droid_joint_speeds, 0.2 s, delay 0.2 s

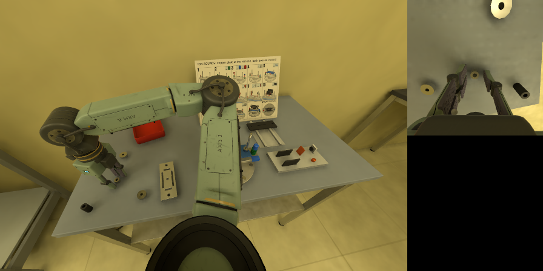R joints 10 108 -83 122 -71 86 28, 464 320 871, 0 0 -100, -99 11 0, 36. Torso joints 597. Base. Head 2 45. Camera 237 3 1328, 70 2 -71, 3 -100 0

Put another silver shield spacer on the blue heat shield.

[-0.01, 0.00, -0.01, -0.01, 0.00, 0.00, 0.00, 0.90, 0.000, 0.000, 0.000, 0.00, 0.00, 0.00]
